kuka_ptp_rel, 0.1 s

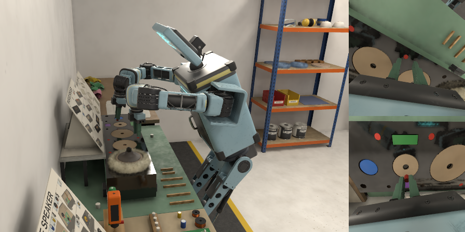R joints 113 54 -90 113 83 -83 46, 488 -253 180, 13 4 -99, -23 97 0, 12. L joints 124 7 -104 103 96 -76 110, 400 -37 164, 0 -1 -100, -29 96 -1, 30. Torso joints 425. Base. Camera 592 1536 835, -23 -91 -34, -97 23 3

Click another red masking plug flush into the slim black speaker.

R: PTP_REL {A1 -0.05, A2 -3.05, A3 0.37, A4 -3.13, A5 -0.16, A6 -0.43, A7 3.11}
R: GRIP(0.0)
L: PTP_REL {A1 0.40, A2 2.50, A3 0.33, A4 -0.48, A5 0.83, A6 -0.54, A7 0.88}
